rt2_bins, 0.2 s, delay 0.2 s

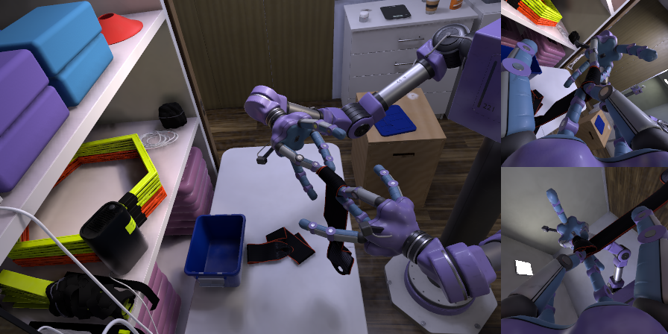R 683 -135 546, 0 98 -22, -99 -3 -16, 0, tips 0 -9 182, 116 0 177, 0 10 183, -116 0 177. L 699 -51 527, 0 -99 -14, 6 -14 99, 0, tips 0 11 182, 116 0 177, 2 -8 183, -116 0 177. Camera 1078 303 1140, -30 -66 -69, -83 54 -15

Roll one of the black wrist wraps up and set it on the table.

0 128 128 128 128 128 128 255 128 128 128 128 128 128 128 128 128 128 128 128 128 128 128 128 128 128 255 128 128 128 128 128 128 128 128 128 128 128 128
